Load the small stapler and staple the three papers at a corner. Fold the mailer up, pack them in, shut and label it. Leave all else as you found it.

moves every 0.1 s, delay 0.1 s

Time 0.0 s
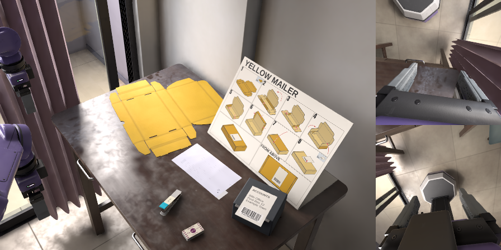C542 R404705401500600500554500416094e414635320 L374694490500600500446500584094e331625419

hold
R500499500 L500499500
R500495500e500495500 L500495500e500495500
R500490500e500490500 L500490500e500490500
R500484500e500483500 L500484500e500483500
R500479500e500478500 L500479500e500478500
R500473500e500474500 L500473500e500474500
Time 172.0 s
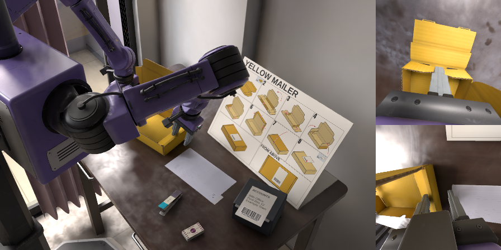C542 R496730486482597516574524437045e520616422 L447732528501600500565500576000e402607531

hold
hold
hold
R503504499502500503500
R501501500506500508500
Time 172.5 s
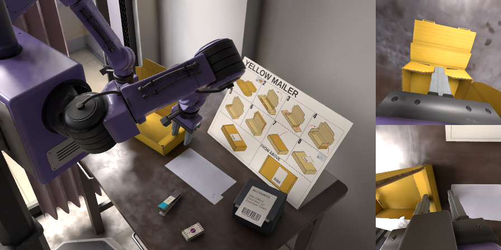C542 R496730486484598514574521436045e519615424 L447732529501600500565499576000e402607531

R498499502510500513500 L500507501
R495497505513500516500
R491498508514500516500
R491499510513500515500
R494500508509500511500
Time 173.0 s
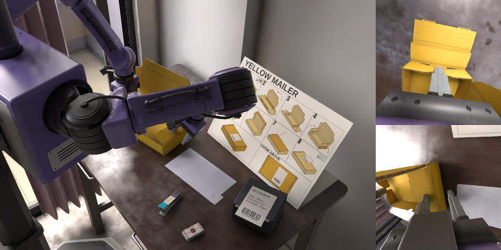C542 R494729488466589529568545442044e524623411 L447732528501600500565500576000e402607531

R497501505
hold
hold
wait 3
R501502502
hold
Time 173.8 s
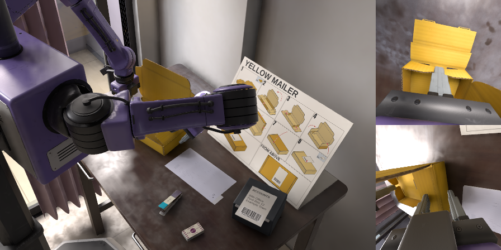C542 R492729489459585535564553445044e526630406 L447732528501600500565500576000e402607531

R501502503
hold
hold
hold
R499500501498500498500
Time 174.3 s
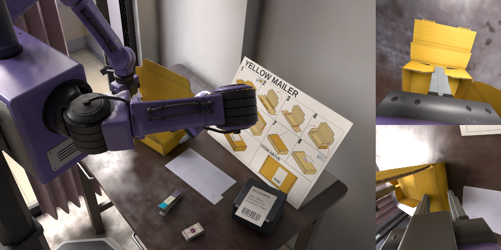C542 R493729489459585535564553445044e526630406 L447732528501600500565500576000e402607531

R498499501497500496494
R497500502498500498500
R496504503500500501500
R497506503499500499500
R498508502495500495495e496494516
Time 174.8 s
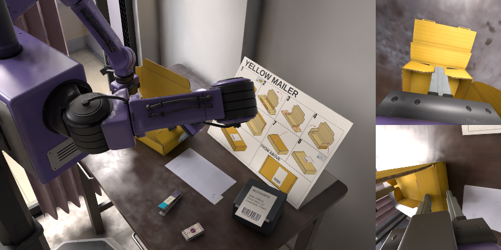C542 R492729490461586533565551444038e525628408 L447732528501600500565500576000e402607531

R499508502491500489500e490480532
R500508501488500486493
R502508500487500484500
R503508499486500484497
R504509498486500484500
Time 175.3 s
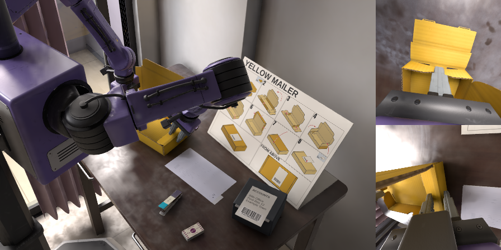C542 R491732490475595521572533438024e519618424 L447732528501600500565500576000e402607531

R504509499486500484496
R504507499487500485500
R504506500489500487480e476492530
R503504500495500494500
R503504499502499502500
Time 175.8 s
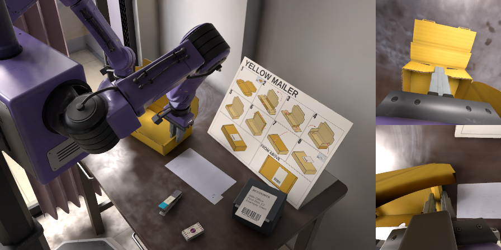C542 R492733489494600505575508435017e510612437 L447732528501600500565500576000e402607531

R503504499507499510500
R503504499510500513500
R503504500508500510500
R502505500
hold
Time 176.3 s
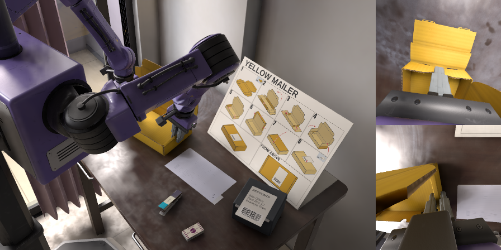C542 R492733489483597514574522436012e517616428 L447732529501600500565500576000e402607531

hold
hold
R501505501496500496500
R501504501492500491500
R501505501488500486500
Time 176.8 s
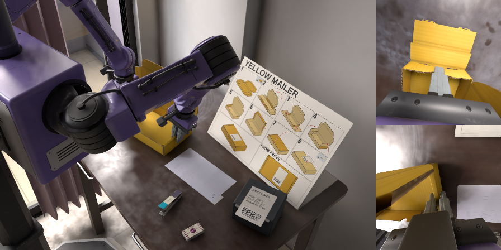C542 R493733489484598514574521436012e516616429 L447732529501600500565500576000e402607531

R502506501486500484500e467490539
R502508500486499483500e466496538
R503508500486499483500
R504509499487499484500
R504509499488499485500
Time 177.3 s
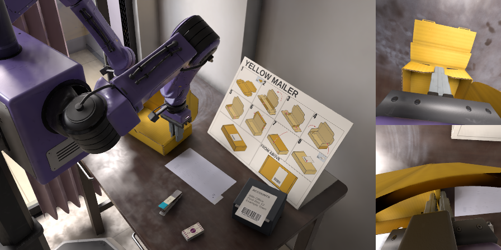C542 R492733489505600495575493435013e502611445 L447732529501600500565499576000e402607531

R503509499491499489500
hold
R503509499496500496500
hold
hold
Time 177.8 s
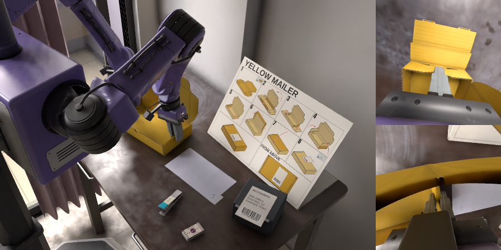C542 R493733489514598488574482436014e498611449 L447732528501600500565499576000e402607531

hold
R500510501501500502497
R499511502505500507500
R499512503508500510500
R499512503509500511500
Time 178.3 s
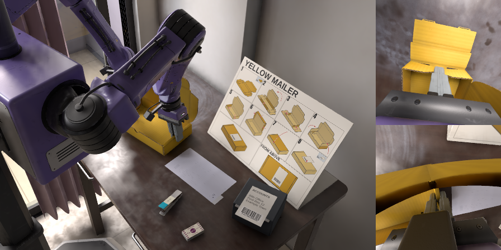C542 R493733488512599490575484435011e499611448 L447732528501600500565499576000e402607531

R499511503509500511500e524511480
R499510502508500511500e524512479
R499508502506500508500
hold
hold
